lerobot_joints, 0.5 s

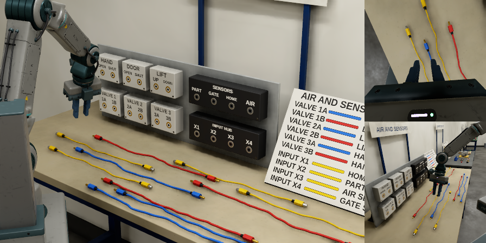R joints 43 15 13 114 15 42 -64, 484 -204 159, 27 11 -96, 38 -93 0, 25. Torso joints 475. Base. Camera -1398 -140 847, 91 -19 -36, -21 -98 -1
{"j1.pos": 43.1, "j2.pos": 14.9, "j3.pos": 12.8, "j4.pos": 114.3, "j5.pos": 15.5, "j6.pos": 41.6, "j7.pos": -64.0, "grip.pos": 23, "t1.pos": 474.9, "forward.pos": 0.0, "left.pos": 0.0, "turn_left.pos": 0.0}

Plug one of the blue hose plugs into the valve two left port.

{"j1.pos": 55.1, "j2.pos": 31.0, "j3.pos": 25.1, "j4.pos": 115.0, "j5.pos": 30.2, "j6.pos": 29.4, "j7.pos": -96.3, "grip.pos": 23, "t1.pos": 474.9, "forward.pos": 0.0, "left.pos": 0.0, "turn_left.pos": 0.0}
